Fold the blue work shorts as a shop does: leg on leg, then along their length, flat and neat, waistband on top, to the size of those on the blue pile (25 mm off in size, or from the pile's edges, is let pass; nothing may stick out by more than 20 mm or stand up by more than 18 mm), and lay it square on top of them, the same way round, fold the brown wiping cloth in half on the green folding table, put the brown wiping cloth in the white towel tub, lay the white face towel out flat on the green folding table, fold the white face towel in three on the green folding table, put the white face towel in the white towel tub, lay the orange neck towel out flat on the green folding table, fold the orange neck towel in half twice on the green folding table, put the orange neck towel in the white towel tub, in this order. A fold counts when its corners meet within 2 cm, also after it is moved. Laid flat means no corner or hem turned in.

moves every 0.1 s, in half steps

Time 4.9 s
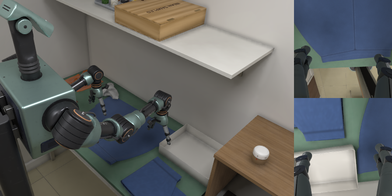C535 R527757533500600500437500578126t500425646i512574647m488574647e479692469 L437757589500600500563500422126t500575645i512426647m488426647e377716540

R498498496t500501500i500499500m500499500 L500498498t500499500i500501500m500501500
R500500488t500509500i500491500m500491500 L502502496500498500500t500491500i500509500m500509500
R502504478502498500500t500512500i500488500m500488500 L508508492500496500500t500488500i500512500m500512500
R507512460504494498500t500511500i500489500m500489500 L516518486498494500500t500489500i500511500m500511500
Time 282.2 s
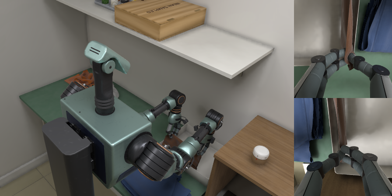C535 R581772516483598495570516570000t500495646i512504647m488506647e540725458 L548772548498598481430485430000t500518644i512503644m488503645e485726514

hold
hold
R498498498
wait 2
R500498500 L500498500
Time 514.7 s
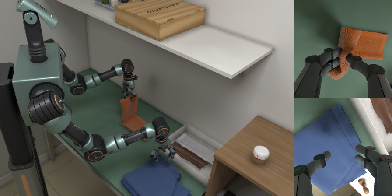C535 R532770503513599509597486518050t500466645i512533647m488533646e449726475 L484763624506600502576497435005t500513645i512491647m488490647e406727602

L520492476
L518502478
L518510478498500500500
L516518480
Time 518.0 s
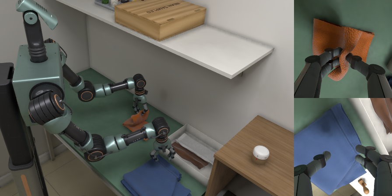C535 R532770503513599509597486518050t500466645i512533647m488533646e449726475 L501779606505600497582494443005t500513645i512491647m488490647e422726585

L512518484
L512518484498498498500
L512516486
L510516486500500498500
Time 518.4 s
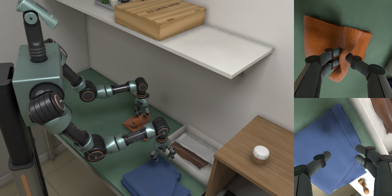C535 R532770503513599509597486518050t500466645i512533647m488533646e449726475 L505784603506600496582493444005t500513645i512491647m488490647e424725583

L510516486
L510516486500500498500
L508514488
L506510492
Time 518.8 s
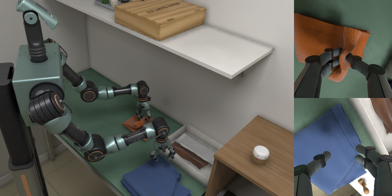C535 R532770503512599509597486518050t500466645i512533647m488533646e449726475 L507788600507600496582492443005t500513645i512491647m488490647e426724581

L504504494
hold
L498498498
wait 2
L500500498
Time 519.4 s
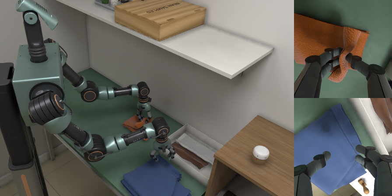C535 R532770503512599509597486518050t500466645i512533647m488533646e449726475 L508789599507600496582492443005t500513645i512491647m488490647e427723581

L502504496
L504506494
L504508492
L506510490
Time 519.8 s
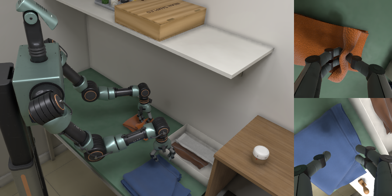C535 R532770503512599509597486518050t500466645i512533647m488533646e449726475 L509790598507600496582492443005t500513645i512491647m488490647e428723580

L508510488
L510510490
L508512490
L506512490
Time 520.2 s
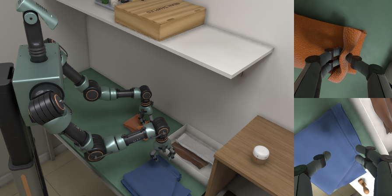C535 R532770503513599509597486518050t500466645i512533647m488533646e449726475 L511794596507600496582492443005t500513645i512491647m488490647e431721580

L506508490
L504504492
L502504494
hold
